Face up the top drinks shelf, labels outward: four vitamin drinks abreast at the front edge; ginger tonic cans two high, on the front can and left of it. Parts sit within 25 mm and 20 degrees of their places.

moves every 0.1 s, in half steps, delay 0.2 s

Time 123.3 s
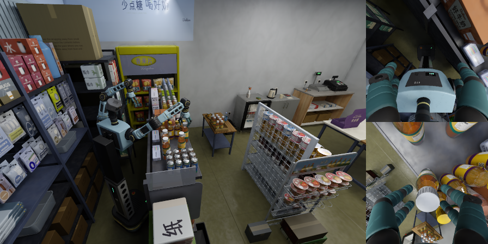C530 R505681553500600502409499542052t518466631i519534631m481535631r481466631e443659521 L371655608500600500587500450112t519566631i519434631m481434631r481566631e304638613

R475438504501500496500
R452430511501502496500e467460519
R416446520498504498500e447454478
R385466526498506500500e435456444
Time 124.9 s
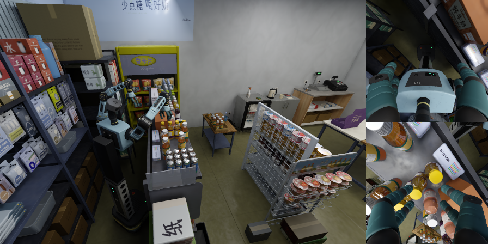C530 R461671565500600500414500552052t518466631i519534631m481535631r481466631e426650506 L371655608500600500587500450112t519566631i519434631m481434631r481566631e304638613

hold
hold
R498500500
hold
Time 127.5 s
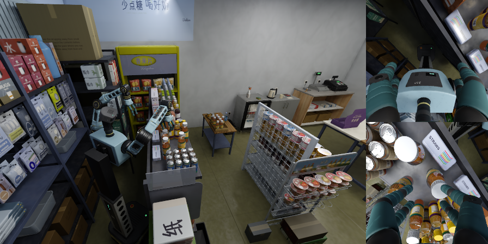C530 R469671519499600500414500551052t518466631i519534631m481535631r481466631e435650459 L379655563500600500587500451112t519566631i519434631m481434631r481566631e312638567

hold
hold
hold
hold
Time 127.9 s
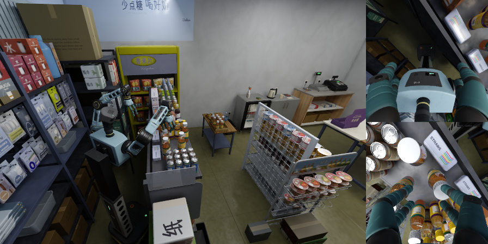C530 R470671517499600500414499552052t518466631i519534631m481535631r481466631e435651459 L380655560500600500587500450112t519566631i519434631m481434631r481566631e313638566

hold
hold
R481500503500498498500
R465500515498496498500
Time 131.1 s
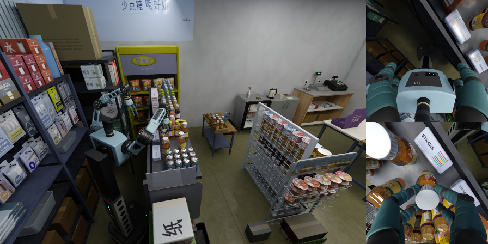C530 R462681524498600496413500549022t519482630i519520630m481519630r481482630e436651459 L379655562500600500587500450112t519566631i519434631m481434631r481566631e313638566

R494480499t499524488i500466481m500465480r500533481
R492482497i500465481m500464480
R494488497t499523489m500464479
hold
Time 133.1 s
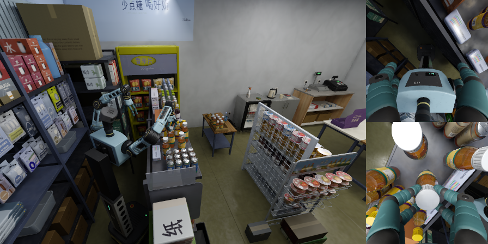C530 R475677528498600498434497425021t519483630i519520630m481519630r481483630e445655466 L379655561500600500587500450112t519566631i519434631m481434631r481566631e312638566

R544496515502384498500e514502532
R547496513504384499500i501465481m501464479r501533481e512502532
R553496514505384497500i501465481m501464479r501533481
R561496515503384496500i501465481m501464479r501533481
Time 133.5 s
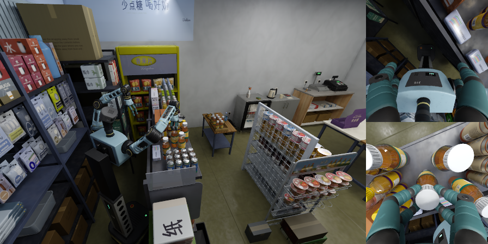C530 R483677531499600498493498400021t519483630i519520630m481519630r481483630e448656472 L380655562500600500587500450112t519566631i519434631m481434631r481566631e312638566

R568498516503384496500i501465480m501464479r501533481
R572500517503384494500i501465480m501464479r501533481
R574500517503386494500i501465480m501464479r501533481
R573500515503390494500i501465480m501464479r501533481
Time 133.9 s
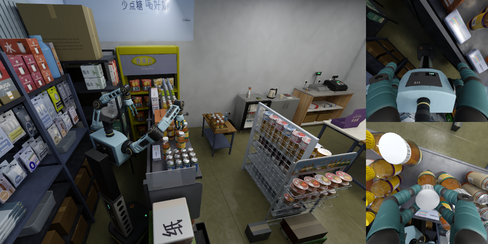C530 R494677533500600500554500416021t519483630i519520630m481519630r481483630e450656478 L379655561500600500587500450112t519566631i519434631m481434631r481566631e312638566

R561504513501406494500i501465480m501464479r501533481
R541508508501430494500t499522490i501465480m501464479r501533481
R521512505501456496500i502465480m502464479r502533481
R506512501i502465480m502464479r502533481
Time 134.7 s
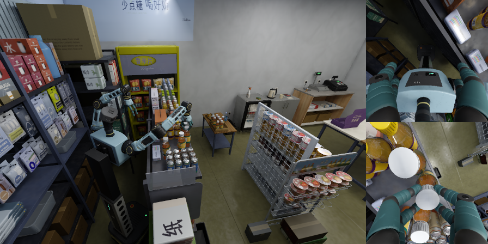C530 R509681536502600502596499472021t519483630i519520630m481519630r481483630e454660491 L379655561500600500587500450112t519566631i519434631m481434631r481566631e312638566

Rt498522490i502465480m502464479r502533481
Ri502465480m502464479r502533481
R494500499t499517493i502472487m502472486r502526487
Rt500506498i501490497m501490497r501509497
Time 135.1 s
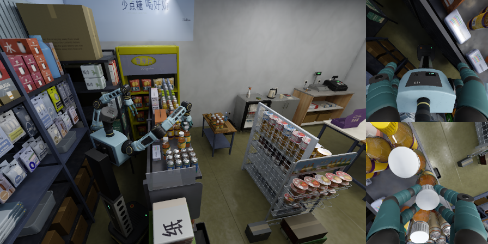C530 R509681536503600502596498473021t519483630i519520630m481519630r481483630e454660491 L379655562500600500587500450112t519566631i519434631m481434631r481566631e312638566

Rt500499500i500501500m500501500r500499500
Rt500497500i500503500m500503500r500497500
Rt500496500i500504500m500504500r500496500
Rt500485500i500513500m500513500r500485500
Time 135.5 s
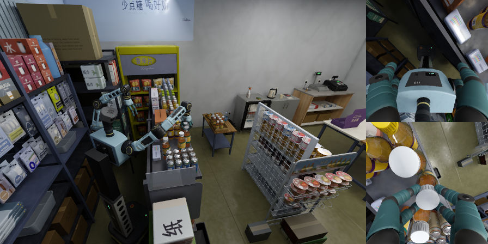C530 R508681536503600503596498473025t519481630i519522630m481521631r481481630e454660491 L379655561500600500587500450112t519566631i519434631m481434631r481566631e312638566

Rt499486501i500515500m500515500r500484501
Rt499491501i500511501m500513500r500489501
Ri500503500m500504500r500496500
Ri500499500m500499500
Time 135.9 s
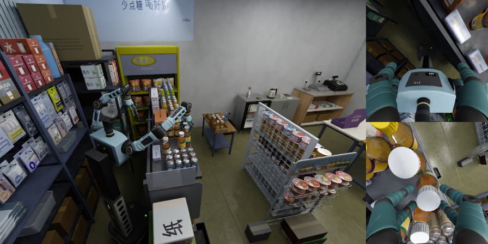C530 R509681537503600502596498473053t519466631i519535631m481535631r481467631e454660491 L379655562500600500587500450112t519566631i519434631m481434631r481566631e312638566

Ri500498500
hold
hold
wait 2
R496494497
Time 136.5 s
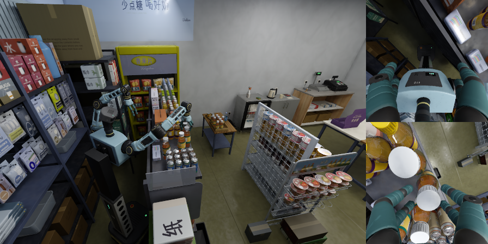C530 R509681536503600502596498473052t518466631i519534631m481535631r481466631e454660491 L379655562500600500587500450112t519566631i519434631m481434631r481566631e312638566

R496488497500502498500
R494472497503504496500
R495456495503512492500
R494450489505534495500
R492454483505560497500
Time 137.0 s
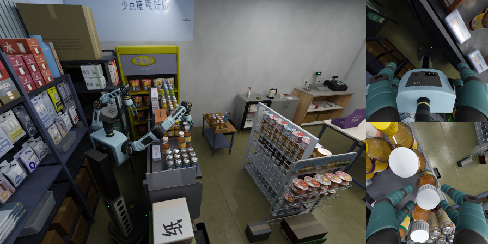C530 R509680536503600503596498472052t518466631i519534631m481535631r481466631e454660491 L379655561500600500587500450112t519566631i519434631m481434631r481566631e312638566

R487470476504588503500
R484484473503604505500
R482494471503614507500
R480498469503616507500
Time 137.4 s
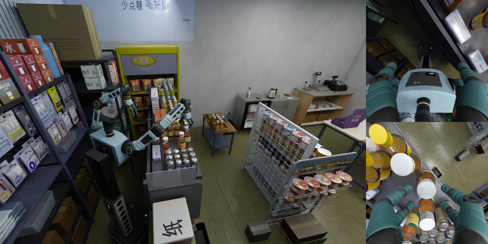C530 R508673534506600504585497447052t518466631i519534631m481535631r481466631e452657493 L379655562500600500587500450112t519566631i519434631m481434631r481566631e312638566

R478498469503618507500
R478498469503618507500
R476498468501620506500
R476498468501620506500
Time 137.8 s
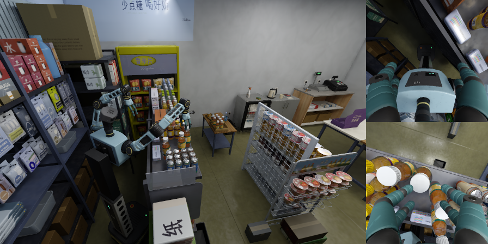C530 R506672530504600502537501407052t518466631i519534631m481535631r481466631e450656488 L379655561500600500587500450112t519566631i519434631m481434631r481566631e313638566

R473498462499620506500
R472500456499618506500
R469500447499616504500
R468500445499612504500
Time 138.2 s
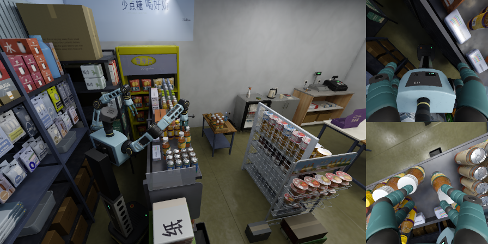C530 R502672524502600501465501406052t518466631i519534631m481535631r481466631e448654480 L379655562500600500587500451112t519566631i519434631m481434631r481566631e312638566

R471498451500594502500
R477498464500572502500
R485498480500544502500
hold
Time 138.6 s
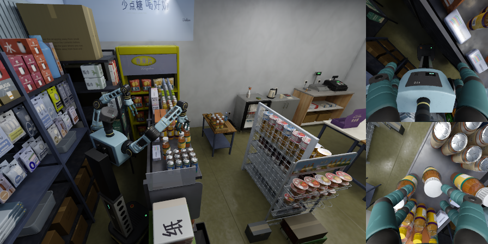C530 R499672516500600500422500438052t518466631i519534631m481535631r481466631e446653473 L379655561500600500587500450112t519566631i519434631m481434631r481566631e313638566

hold
hold
hold
hold
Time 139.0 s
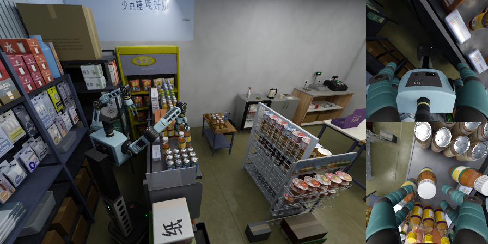C530 R497672514500600500411500454052t518466631i519534631m481535631r481466631e445653471 L379655562500600500587500451112t519566631i519434631m481434631r481566631e313638566

hold
hold
R494498497
hold
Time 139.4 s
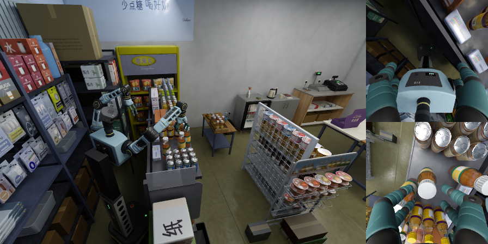C530 R497672514499600500411500454052t518466631i519534631m481535631r481466631e445653471 L379655561500600500587500450112t519566631i519434631m481434631r481566631e312638566

hold
hold
hold
R496508497t500505500i500495500m500495500r500505500
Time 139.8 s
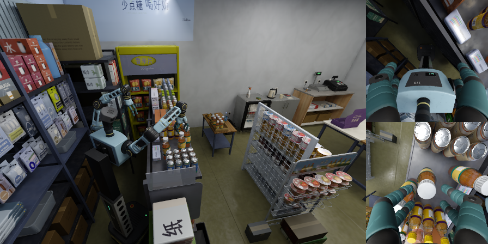C530 R497672514500600500411500454052t518466631i519534631m481535631r481466631e445653471 L379655562500600500587500450112t519566631i519434631m481434631r481566631e313638566

R496520499
R496536499t500505500i500495500m500495500
R496546501500500498500t500505500i500495500m500495500r500504500
R496540499t500505500i500495500m500495500r500505500
R496528499t500505500i500495500m500495500
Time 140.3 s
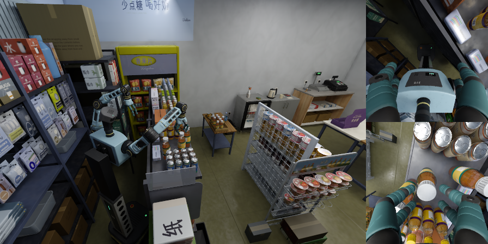C530 R497675514500600500411500454043t518471631i519530631m481530631r481470631e445654469 L379655561500600500587500450112t519566631i519434631m481434631r481566631e313638566

R496514497t500506500i500495500m500495500r500504500
Rt500505500i500495500m500495500r500504500
Rt500506500i500495500m500495500r500504500
Rt500500499i500495500m500495500r500504500
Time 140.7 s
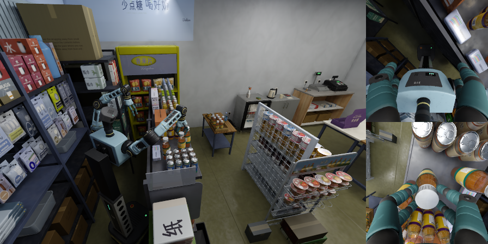C530 R498681514500600500411500454031t518477631i519525631m481525631r481475631e446656466 L379655561500600500587500450112t519566631i519434631m481434631r481566631e313638566

Rt500500499i500501500m500501500r500504500
Ri500501500m500501500r500504501
Rt500507498i500491497m500491497r500507498
Rt500516495i500475491m500475491r500520492
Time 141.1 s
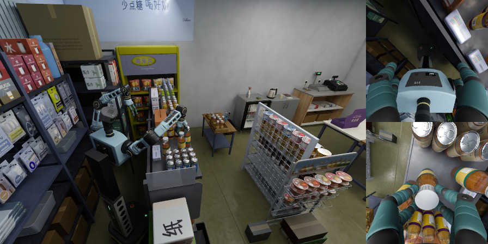C530 R497681514500600500411500454028t519478631i519523631m481523631r481479631e446656465 L379655561500600500587500450112t519566631i519434631m481434631r481566631e312638566

Rt500519492i500470486m500470486r500526487
Rt500518493i500472487m500472487r500525488
R496492499
R496484499i500474488
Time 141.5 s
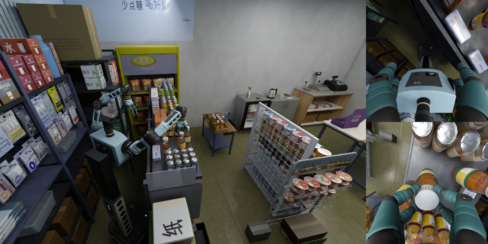C530 R498681514500600500411500454021t519481630i519519630m481519630r481482630e446656465 L379655561500600500587500450112t519566631i519434631m481434631r481566631e313638566

R496478499t499518493i500472487m500472487r500526487
R494474499t499521491i500469483m500469483r500530484
Rt499523490i500466481m500465481r500533482
R492482499t499524489i500464479m500464479r500534480
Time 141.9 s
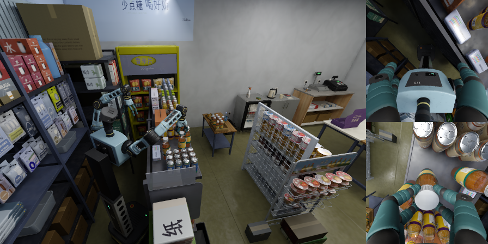C530 R498680514500600500411500454021t519482630i519519630m481519630r481482630e446655466 L380655562500600500587500450112t519566631i519434631m481434631r481566631e312638566

hold
hold
hold
hold
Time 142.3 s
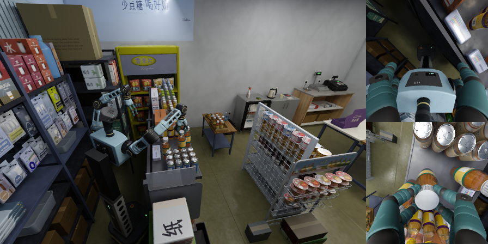C530 R498678514500600500411500454020t520482630i519518630m481518630r481482630e445655467 L379655561500600500587500450112t519566631i519434631m481434631r481566631e312638566

R496496497500486500500
R500496498500468500500
R506496499500440500500
R512496502500416500500
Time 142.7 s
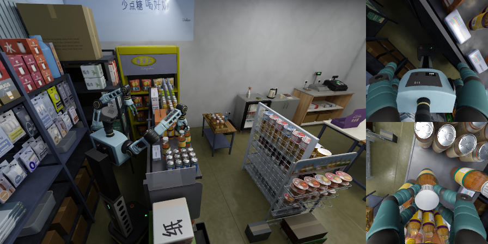C530 R498678514500600500414500448020t520482630i519518630m481518630r481482630e446655468 L380655562500600500587500450112t519566631i519434631m481434631r481566631e312638566

R516496502500398500500
R516496502500390498500e513506520
R516496500500386498500e511506520
R516496500500384498500e511506520
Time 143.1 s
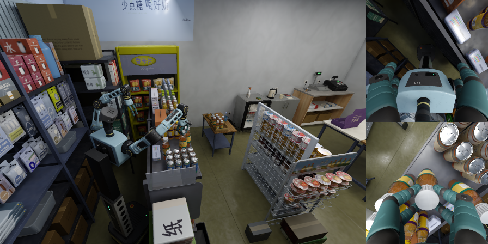C530 R501678514500600500443500418020t520482630i519518630m481518630r481482630e448656469 L379655561500600500587500450112t519566631i519434631m481434631r481566631e312638566

R516494500500384498500
R516496500498384500500
R516496500500384500500
R518496501498384500500
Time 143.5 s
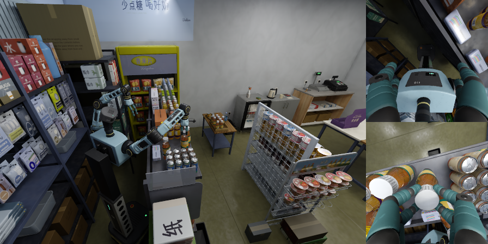C530 R504678515500600500503500400020t520482630i519518630m481518630r481482630e449657472 L379655561500600500587500450112t519566631i519434631m481434631r481566631e312638566

R518496501500384500500
R518496503500384498500
R517498509500388500500
R514500514500396500500t498523490i501464479m501465480r501534480e506500539
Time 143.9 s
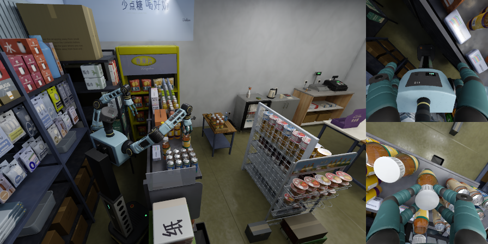C530 R508678515500600499563500422020t520482630i519518630m481518630r481482630e452658476 L380655562500600500587500450112t519566631i519434631m481434631r481566631e312638566

R512504518500418500500i501464479m501465480r501534480e505502537
R508510517500442500500i501464479m501465480r501534480e504504525
R503512510500468500500i501464479m501465479r501534479e505508511
R497510504i501464479m501465479r501534479e504508503
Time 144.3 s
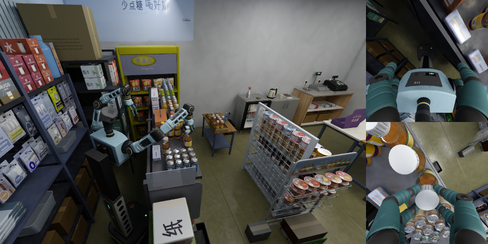C530 R511679517500600500594500466020t519482630i519518630m481518630r481482630e453659481 L379655561500600500587500450112t519566631i519434631m481434631r481566631e312638566

Ri501464479m501465479r501534479e501504496
R492500497i501464479m501465480r501534480
Ri501464479m501465480r501534480
Ri501464479m501465480r501534480
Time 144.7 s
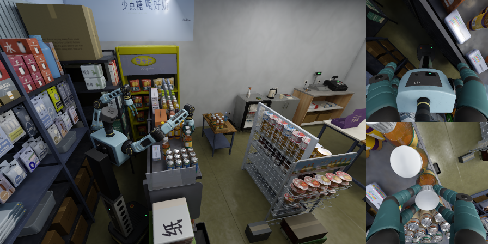C530 R512681518500600499597500475020t519482630i519518630m481518630r481482630e454660482 L380655561500600500587500450112t519566631i519434631m481434631r481566631e312638566

Ri501464479m501465480r501534480
Ri501464479m501465480r501534480
R494500499t499512496i501480492m501480492r501519492
Rt501500500i500499500m500500501r500499500
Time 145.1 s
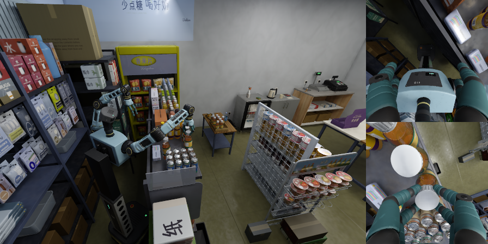C530 R512681518500600499597500475020t519482630i519518630m481518630r481482630e454660482 L379655561500600500587500450112t519566631i519434631m481434631r481566631e312638566

Rt500498500i500502500m500502500r500498500
R496500499500498500500t500496500i500504500m500504500r500497500
Rt499490500i500510500m500510500r500490500
Rt499485500i500515499m500515499r500485500
